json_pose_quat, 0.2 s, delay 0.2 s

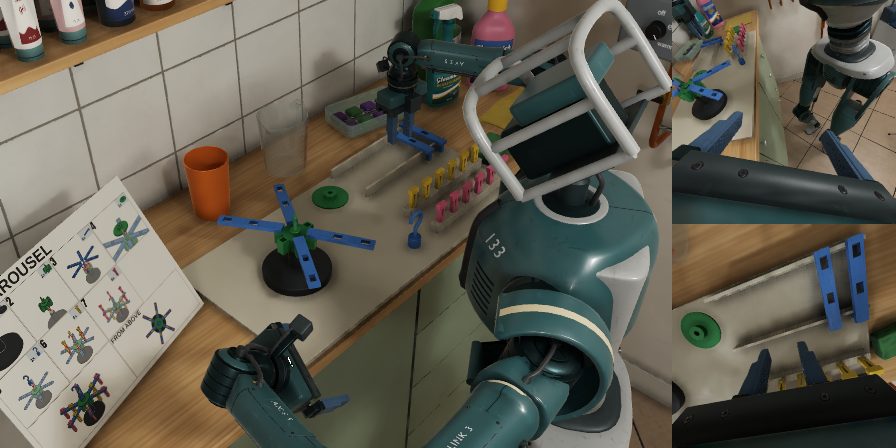R 357 -573 124, 0 1 -100, -58 -81 0, 38. L 348 173 185, -37 -71 -59, -65 66 -38, 110. Base. Camera 138 927 1091, 19 -75 -63, -97 -24 0
{"right": {"position": [0.357, -0.573, 0.124], "rotation": [0.004, -0.952, 0.305, 0.004], "gripper": 0.038}, "left": {"position": [0.348, 0.173, 0.185], "rotation": [0.316, 0.264, -0.853, 0.320], "gripper": 0.110}, "base": [0.000, 0.000, 0.000]}

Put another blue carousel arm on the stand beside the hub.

{"right": {"position": [0.338, -0.662, 0.084], "rotation": [-0.001, -0.965, 0.261, 0.001]}}
